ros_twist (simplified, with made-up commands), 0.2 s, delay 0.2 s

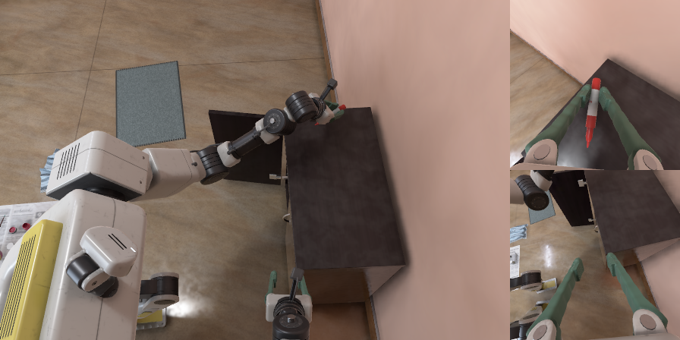R 602 55 369, 5 64 -77, 100 -8 0, 50. L 821 646 286, 58 44 -69, 52 -85 -11, 16. Camera 548 -185 1391, -1 48 -88, 100 -4 -4

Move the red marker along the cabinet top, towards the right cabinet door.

right_twist: {linear: {x: 0.000, y: 0.000, z: 0.000}, angular: {x: 0.00, y: 0.00, z: 0.00}}
right_gripper: {position: 0.050}
left_twist: {linear: {x: 0.033, y: -0.034, z: 0.026}, angular: {x: 0.71, y: -0.16, z: -0.78}}
left_gripper: {position: 0.000}
